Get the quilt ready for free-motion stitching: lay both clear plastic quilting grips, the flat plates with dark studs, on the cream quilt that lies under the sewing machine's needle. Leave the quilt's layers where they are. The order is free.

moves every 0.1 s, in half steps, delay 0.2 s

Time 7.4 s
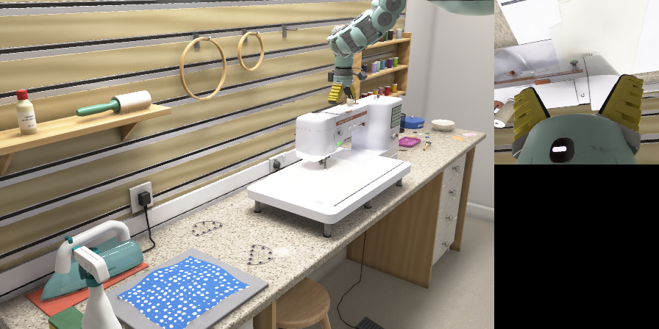C520 R584594672500600499434499424087e573537634

hold
R490496494
R474490485501500498500
R453480469
R434474458502498501500
R418468451502496504500
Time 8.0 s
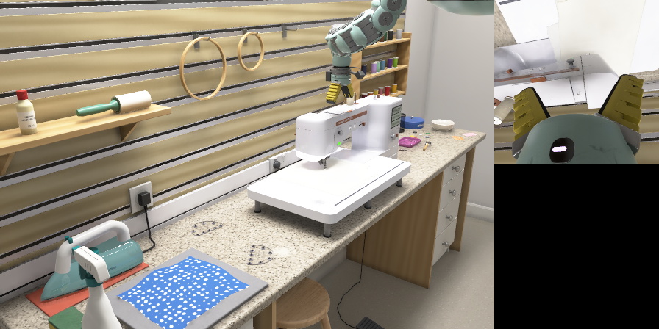C520 R581593671500600500435500424087e572537632

R409464446503492507500e468480432
R406460443507490509500e478488428
R404462442508488510460
R404462442507488511460e482482436
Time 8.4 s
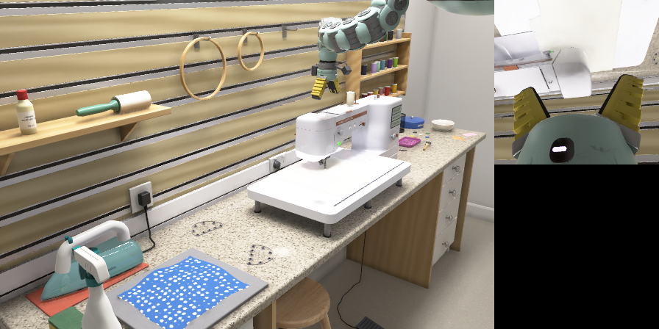C520 R565586661497600502437500422087e564532621

R402462441507488511460e484482441
R404460442507488511500
R403460444506488513460e484482453
R403458444506488513460e484484457
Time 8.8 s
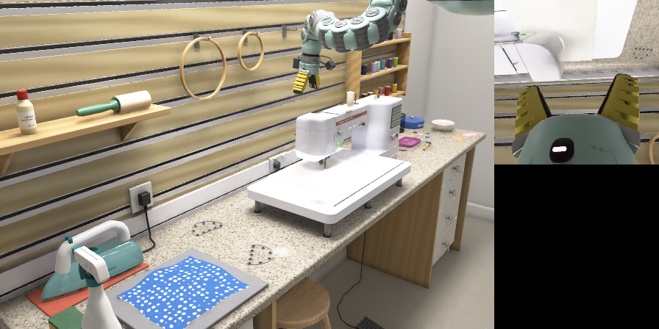C520 R546578649491599507444501417079e561529607

R406460443507488511500e481482461
R405460441506488513500e479482464
R404460442506488513500e480486472
R407460442506488513500e478486475
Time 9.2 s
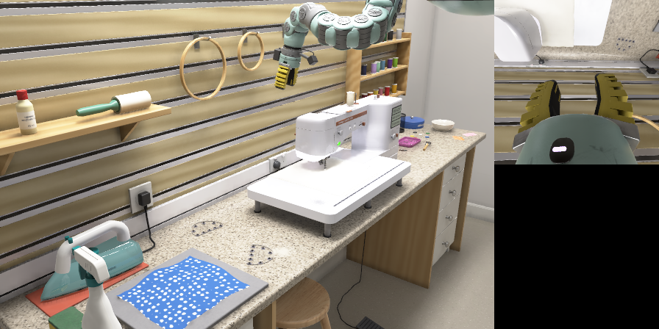C520 R527570638482598511451501413047e557525598

R407458444506488513500
R408460443504486512500
R406458443503488514500e467484492
R406458443503488514500
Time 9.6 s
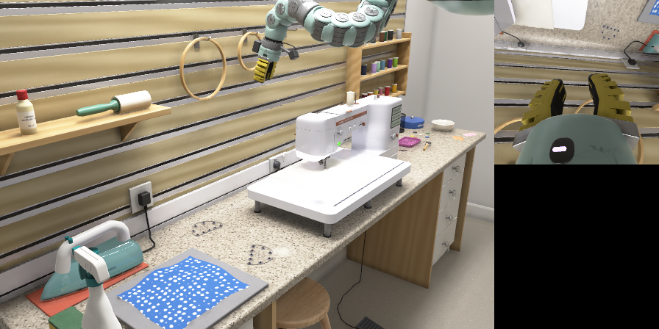C520 R509562626474596513458501409037e552521593

R407460444503488514500
R406458443503488514500
R406458443503488514500
R407458444503488514500
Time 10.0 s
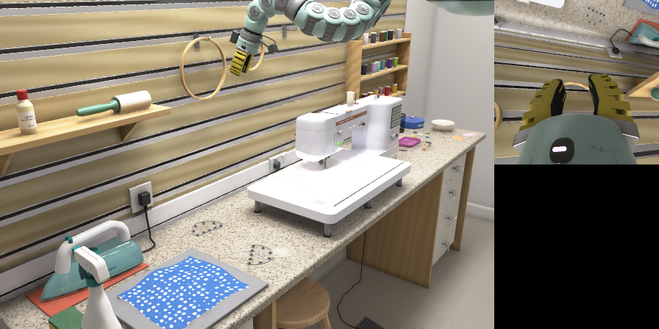C520 R490554615465593513466500406037e545517592

R411460447503490511500e445464525
R419464452500494507500e440456527
R430466458e441444525
R443472466
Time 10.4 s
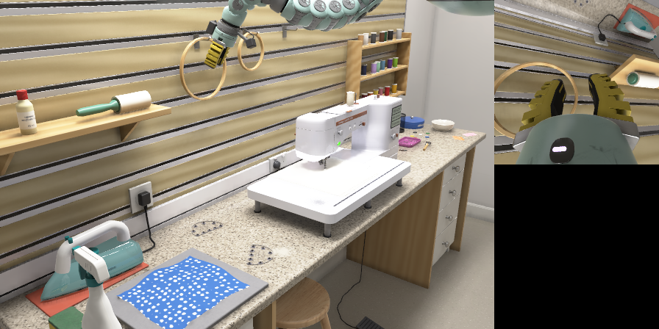C520 R473547605458590513472501404037e535510596

R456480472
R469486481
R485492493
hold
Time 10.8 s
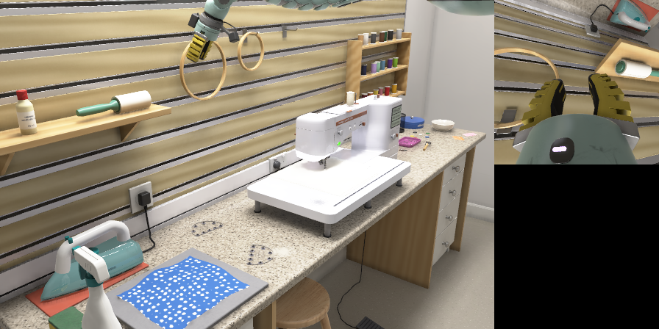C520 R461542597457589513472501404037e524499600

hold
hold
hold
hold
R500504500
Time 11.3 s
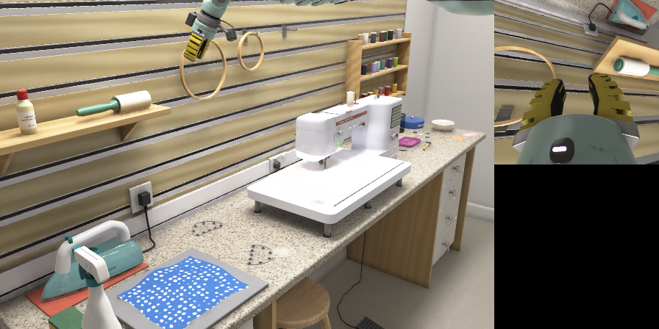C520 R460541597456589513473500404037e522496600

R500510500e500508500
R500518500e500516500
R500524500e500526500
R500530500e500532500
R501536498e500538500
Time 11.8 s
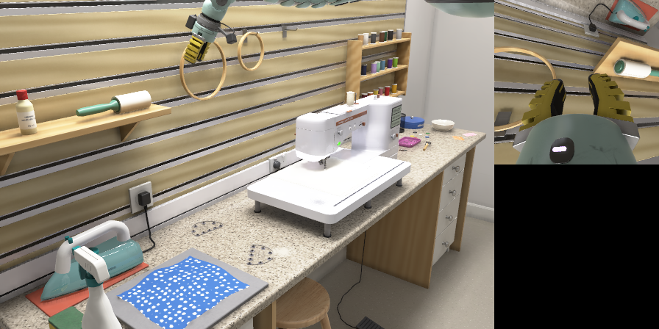C520 R460543597456589513473500404037e522497600

R500542500e500542500
R500550500e500548500
R500554500e500550500
R500556500e500550500
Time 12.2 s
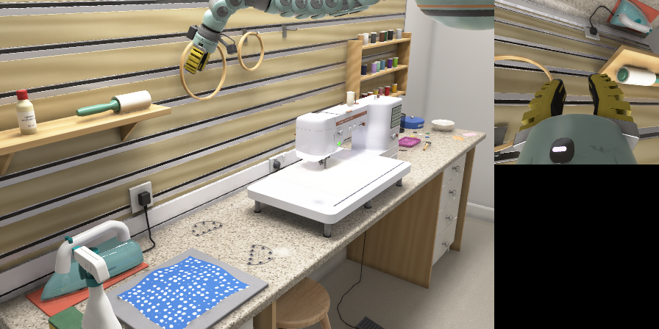C520 R460551597456589513473500404037e522505600

R500548500e500546500
R500542500e500544500
R500544500e500546500
R500546500e500548500
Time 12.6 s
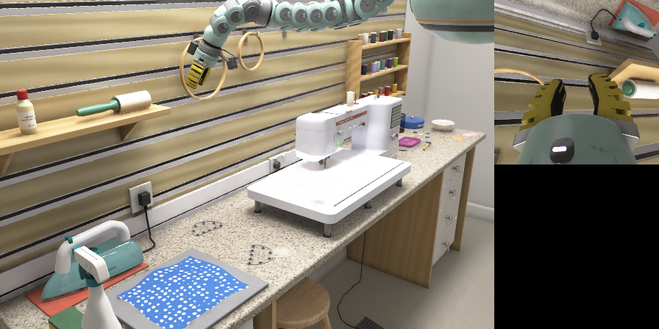C520 R460562597456589513473500404037e522515600

R500552500e500550500
R500546500e500546500
R500544500e500544500
R500542500e500544500
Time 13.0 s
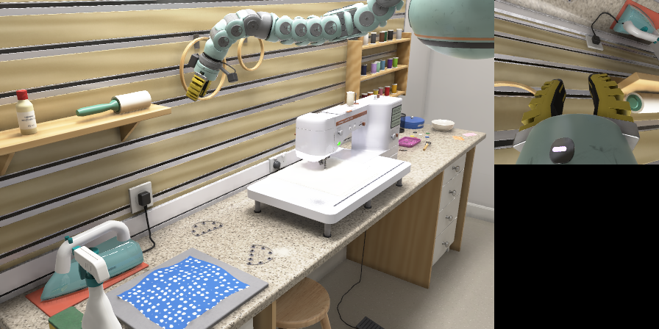C520 R459572597456589513473500404037e522524600

R500544500e500544500
R500546500e500546500
R500548500e500548500
R500544500e500546500
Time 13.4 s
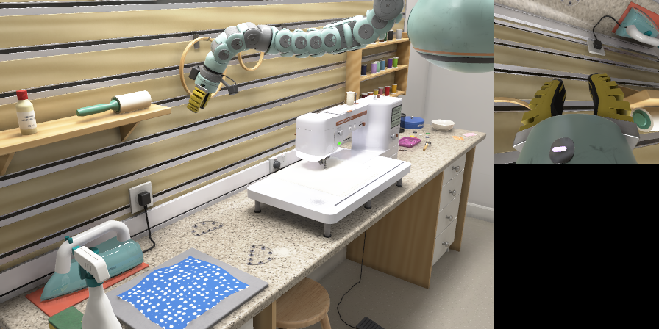C520 R459580597456589513473500404037e522533600

R500544500e500546500
R500548500e500548500
R502550501e499546502
R500544500e500544500
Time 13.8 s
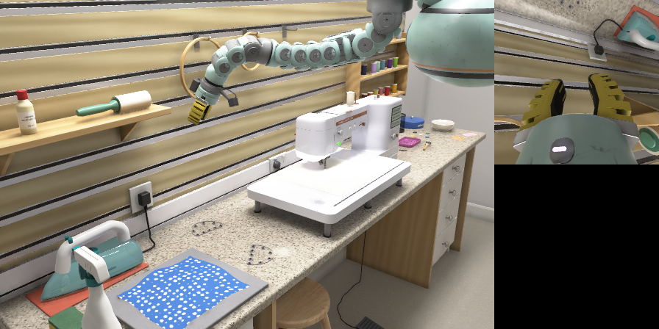C520 R460590597456589513473500404037e522542600

R500542500e500544500
R500546500e500546500
R500546500e500544500
R500540500e500540500
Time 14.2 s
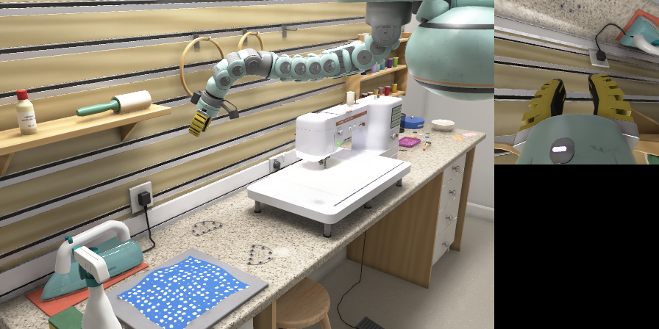C520 R460599597456589513473500404037e522552600

R498536499e500540500
R500544500e500546500
R500548500e500548500
R500550500e500548500
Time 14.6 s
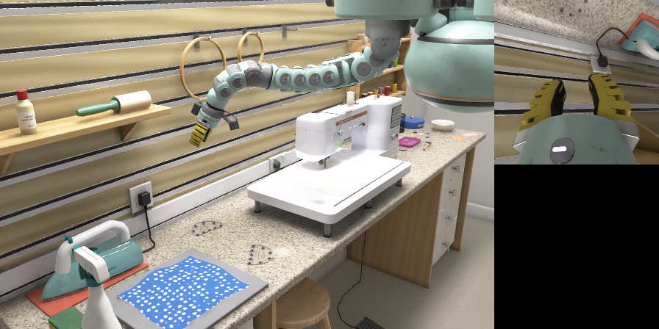C520 R459607597456589513473500404037e522560600

R500546500e500546500
R500542500e500544500
R500542500e500544500
R500548500e500548500
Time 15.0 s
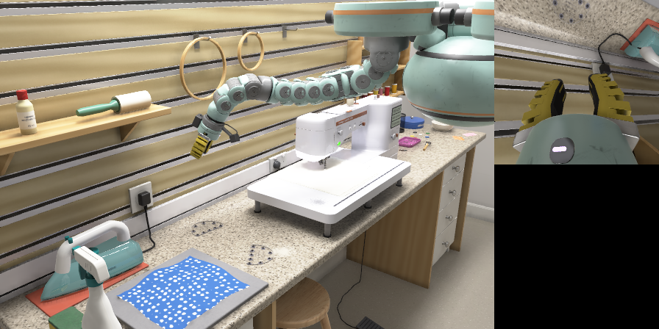C520 R460617597456589513473500404037e522570600

R500548500e500546500
R500546500e500544500
R500542500e500542500
R500540500e500540500
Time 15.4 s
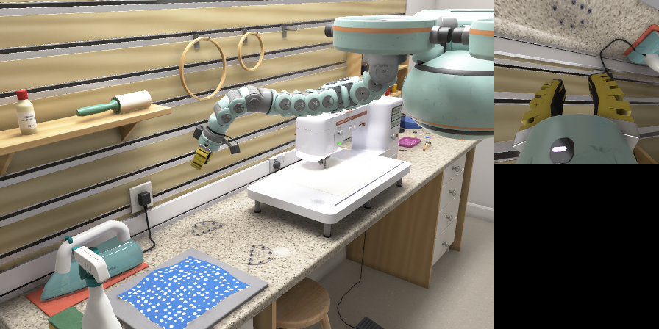C520 R459626597456589513473500404037e522579600

R500540500e499542502
R500542500e500544500
R500538500e499542502
R500532500e500536500
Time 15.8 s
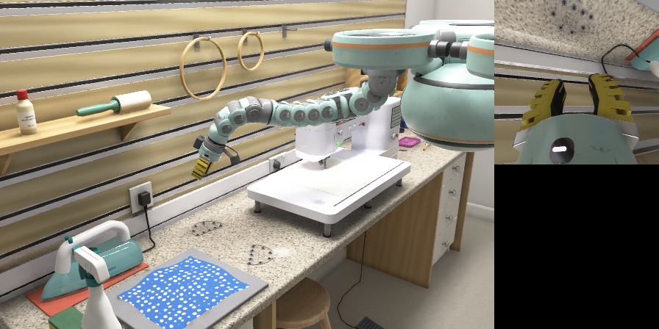C520 R460634597456589513473500404037e522587600

R500524500e500528500
R500516500e500518500
R498510499e500508500
Re501506498
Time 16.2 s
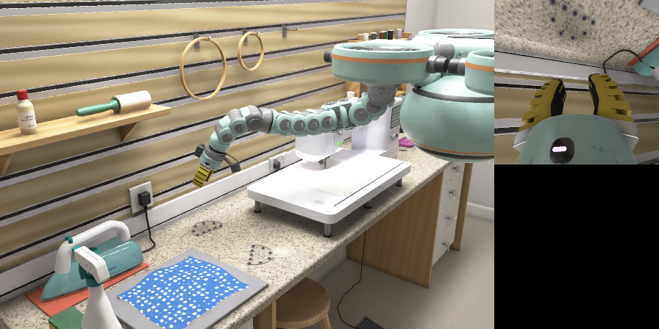C520 R460640597456589513473500404037e522594600

hold
hold
hold
hold
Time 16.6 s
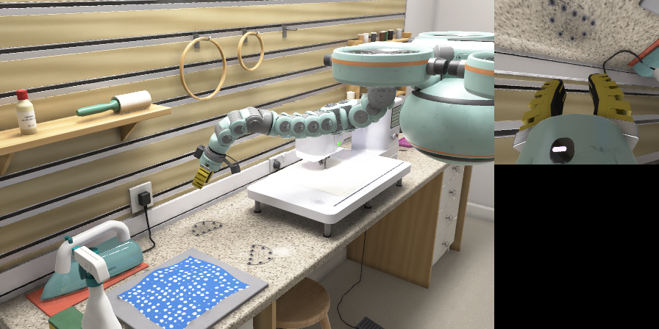C520 R459641597456589513473500404037e522596600

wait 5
R500504500
R500514500e500514500
R500530500e501530503
R502548501e501546503
R502558501e502554501
R500560500e501556498
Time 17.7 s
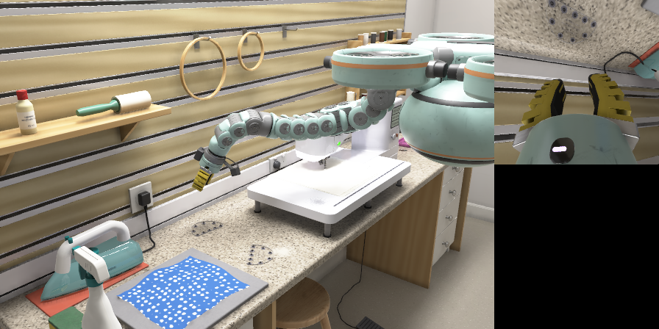C520 R459644597456589513473500404037e522599600

R498550499e501550498
R500546500e500546500
R500544500e500544500
R500544500e500544500
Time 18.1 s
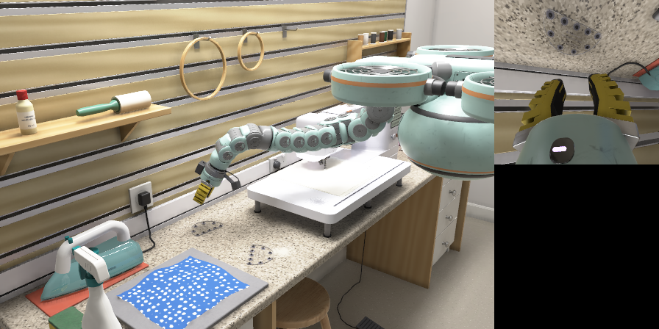C520 R459655597456589513473500404037e522609600

R500536500e500540500
R500522500e499528502
hold
hold
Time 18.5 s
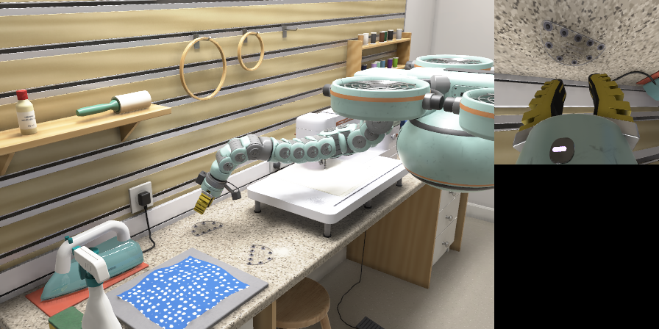C520 R460664597456589513473500404037e522618600

hold
hold
hold
R503516502
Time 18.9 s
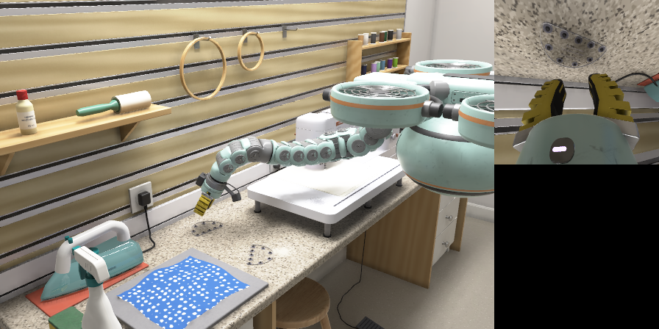C520 R459665597456589513473500404037e522619600

R504530505
R506546506
R506552506
R506552506
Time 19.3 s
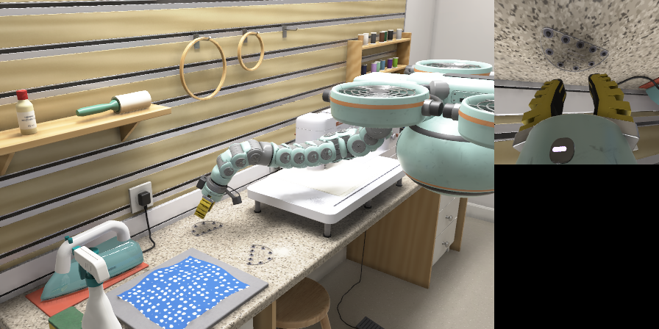C520 R460667597456589513473500404037e523621600

R502542504
R499530502
R500522500
R513514494499500497500
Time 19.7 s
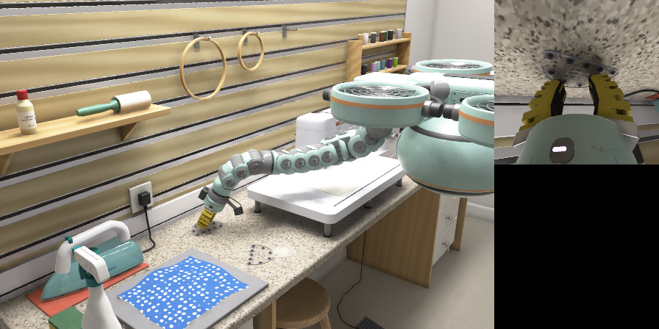C520 R461678598457589513473500404037e523627601

R529512487497500493500
R543512479495500485500
R552512475493500480500
R553512474494500475500
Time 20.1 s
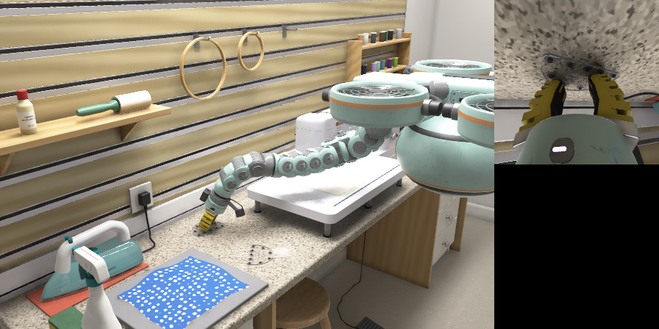C520 R463679597458590512472500404037e525630600

R553512474492500474500
R553514474493500473500
R555514475493500473500
R556514473493500473500
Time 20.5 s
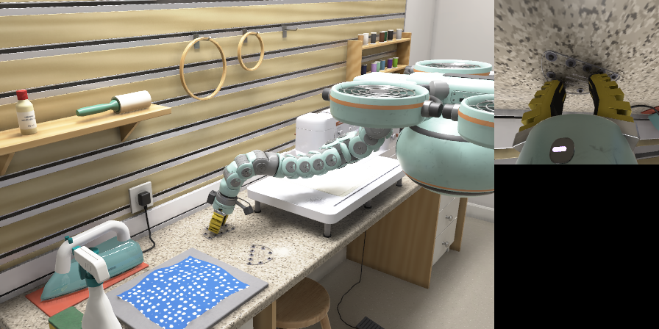C520 R472679593471595508472500404036e527630598

R556514473493500473500
R556514473492500474500e500492500
R556514473494498475500e501488503
R551514477495498481500e506488506
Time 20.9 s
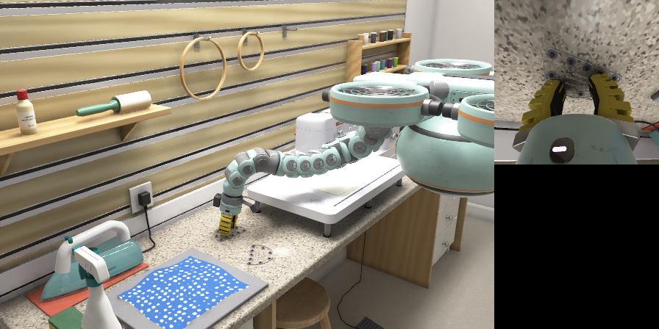C520 R481679588487599504472500404037e527628597

R542510481496500488500e511494504
R531498488497500493500e509488508
R519480492e503480507
R505458499e500472504
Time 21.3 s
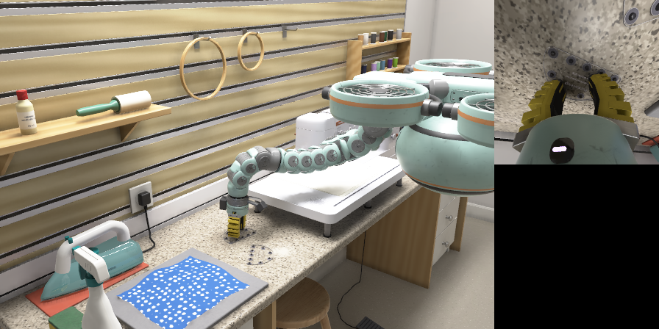C520 R488679585496600501472500404037e529626598

R497446501e497466505
R500464500e497474505
hold
hold
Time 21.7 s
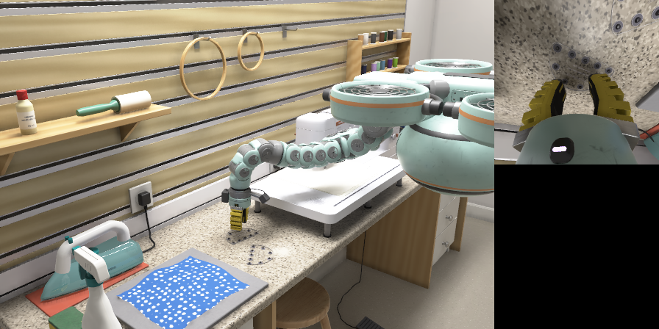C520 R489671584497600501473500404037e529621599

hold
hold
R496498500500488500540e493488508
R495498497500474500540e490476513
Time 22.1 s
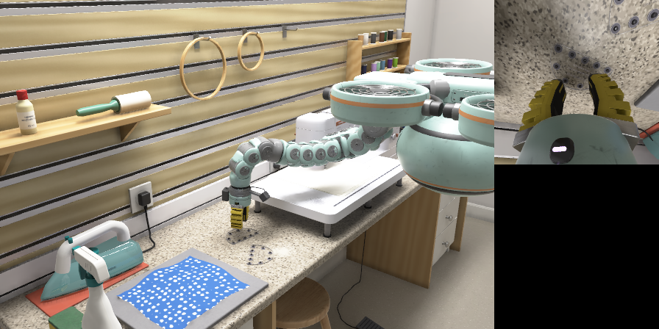C520 R490671584497600501473500404037e529619599

R496496500501466498540
R498498499501464498540
R498498499500464500540
R498500499498464499534
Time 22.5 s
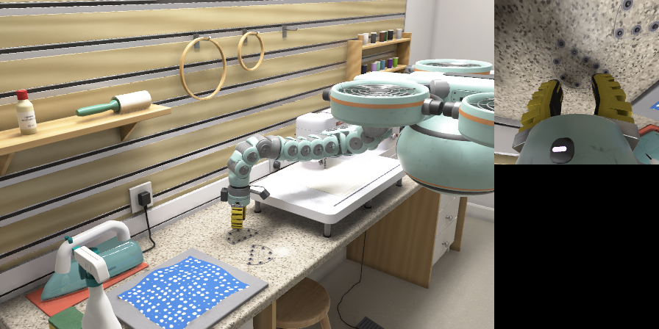C520 R489670584498600501490500401049e527616601

R498498499499464497500
R497498498501462498500
R497498498501462498500
R498498499500464500500
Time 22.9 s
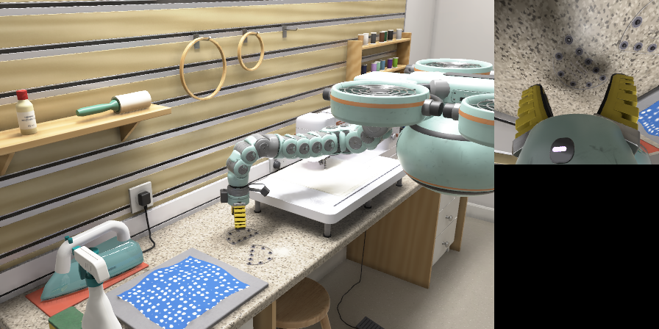C520 R488670583499600499515500401081e526614601

R498498499500464500500
R498500499501464498500
R497500498501464498500
R495498497501464498500
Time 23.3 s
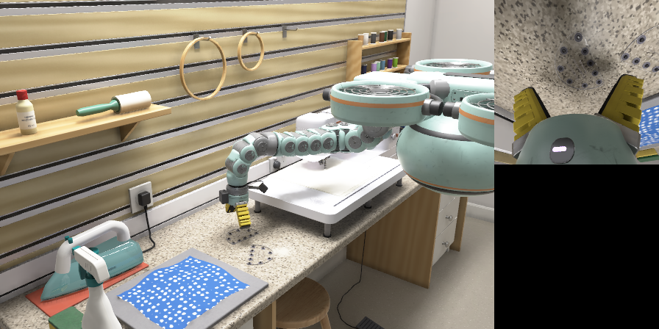C520 R488670583499600499540500408087e525612601

R495496497500466500500
R495496497502468501500
R498498499502480501500
R500498500
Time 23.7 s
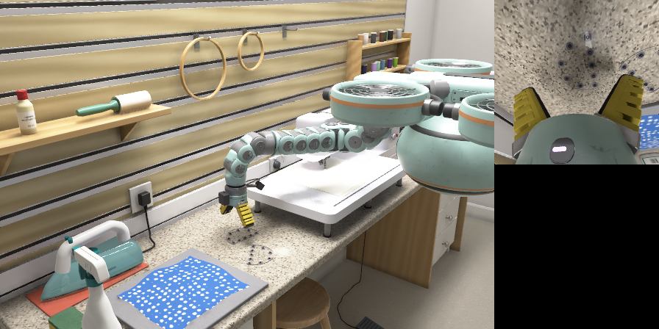C520 R487669583500600499561500421087e524611601

hold
R500500500
hold
R504510500500500500493
R510528503
R513544505
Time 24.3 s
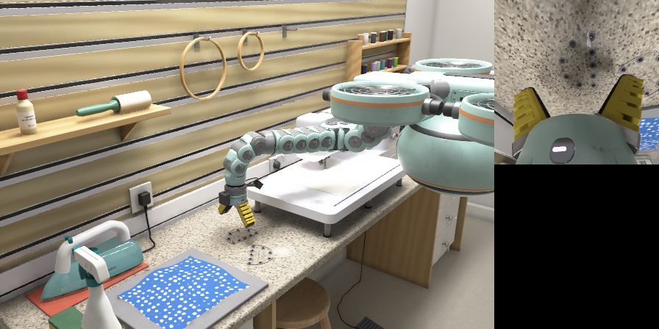C520 R487669583500600500566500425087e523610600

R510552506
R505546503
R502536501
R500524500500500500477
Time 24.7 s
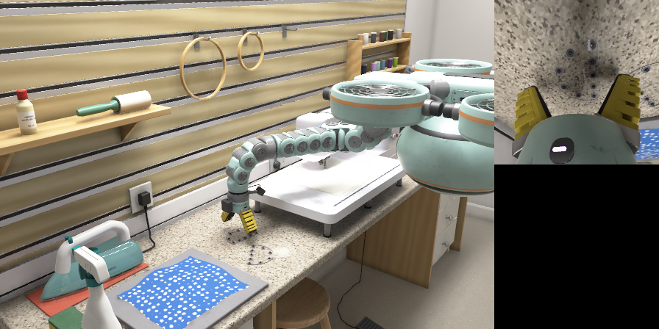C520 R489677583500600500566500425081e524613601

hold
R500504500
hold
hold
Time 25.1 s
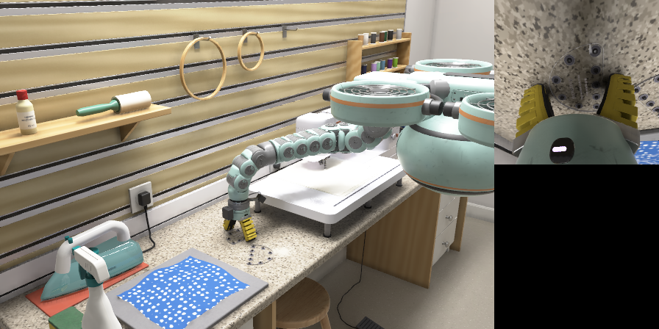C520 R489682583501600500566500425073e524616600

hold
hold
hold
R501508503500500500495
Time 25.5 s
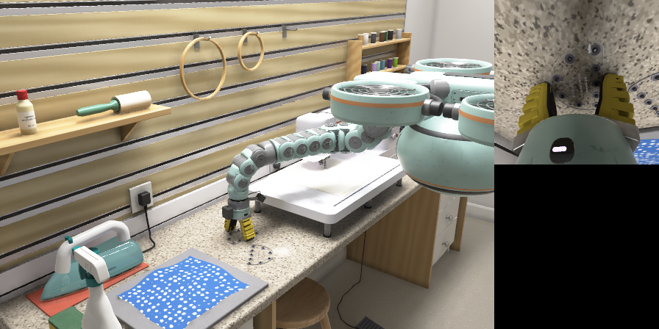C520 R489681583501600500566500425065e524616600

R501506503
R501502503
R501494503e500490500
R501484503e500480500
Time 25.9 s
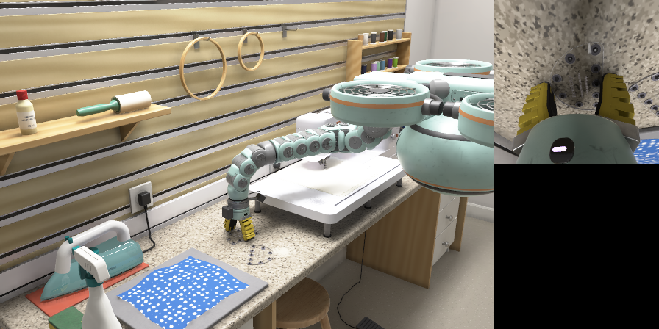C520 R489681583501600500566499425064e524616600

R499474502
R500468500e501474503
R501462498500500500500
R500476500e500474500
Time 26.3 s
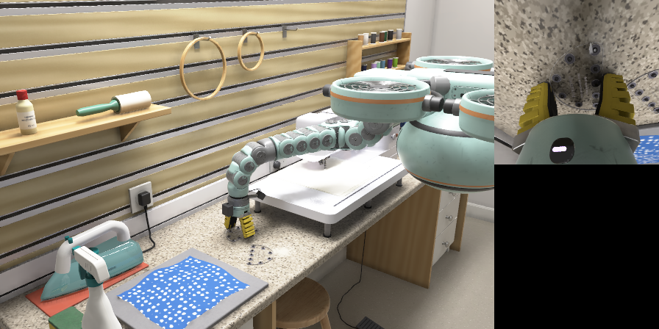C520 R489678584500600500566500425064e524613601

R500474500e499468497
R500460500e499454497
R498450499e500450500
R499464502e499464502
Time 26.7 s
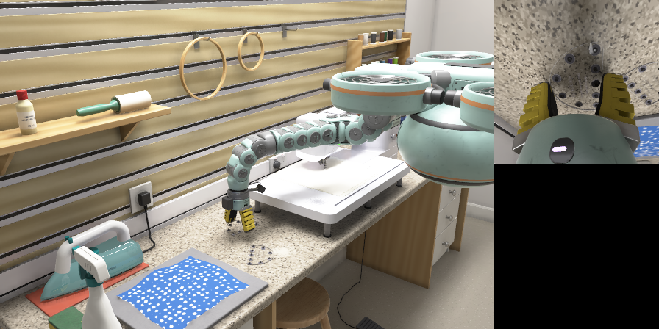C520 R489672584501600500566499425064e524607601

R502462501e501462498
R500456500
hold
R500492500500500500500e499488497
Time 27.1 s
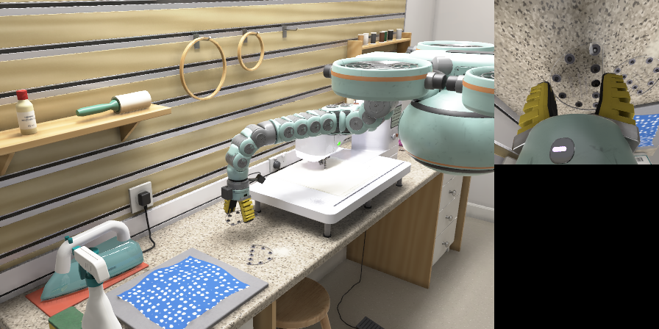C520 R489664584501600500566499425064e524599601

R503480499e499470497
R498460499e499454497
R497448501e500448500
R500452500e498446499
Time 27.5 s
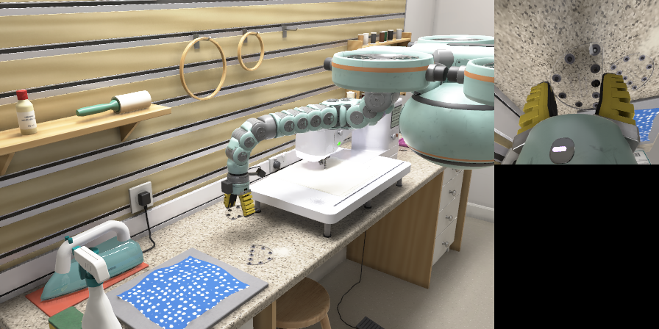C520 R489659583501600500566500425064e524594601

R503452499e500450500
R502452501e501454503
R500450500e501456503
R500458500e499460502
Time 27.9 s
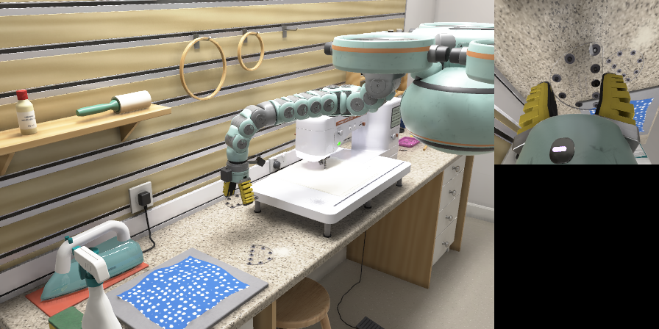C520 R489649584500600500566500425064e524583601

R500456500e499458502
R500452500e500452500
R499452502e499450502
R500456500e498452499
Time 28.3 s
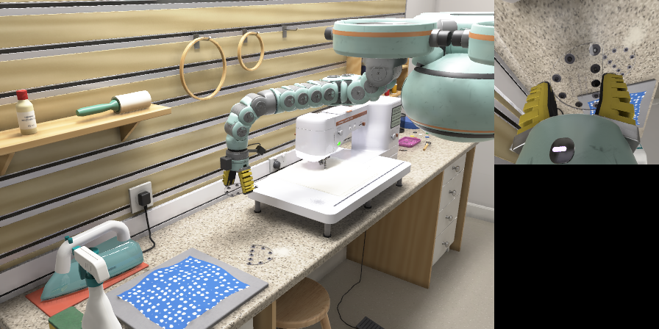C520 R489640584500600500566500425064e524575601

R500454500e499452497
R501450498e500452500
R500448500e500450500
R500450500e499450502
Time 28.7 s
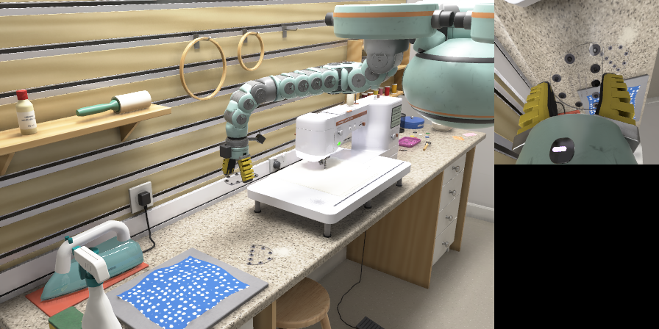C520 R489631584500600500566500425064e524565601

R499454502e499454502
R500454500e500454500
R500456500
Re499472497
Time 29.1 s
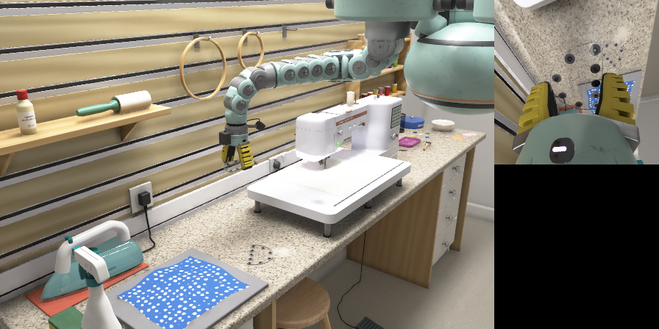C520 R489620584500600500566500425064e524555601

R500474500e499472497
R500462500e499458497
R500450500e502450501
R500452500e499452502
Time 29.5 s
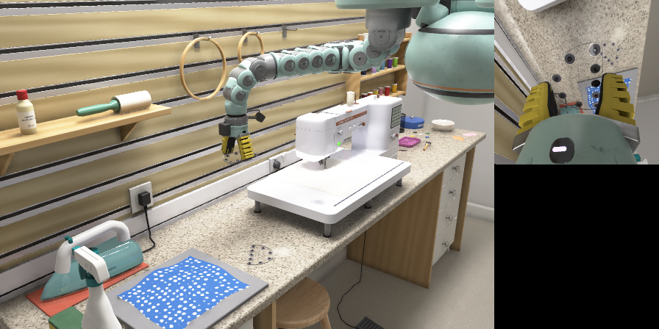C520 R489613584501600500566500425064e524548601

R500452500e501454498
R500452500e499454502
R500454500e498446499
R500458500e499456497
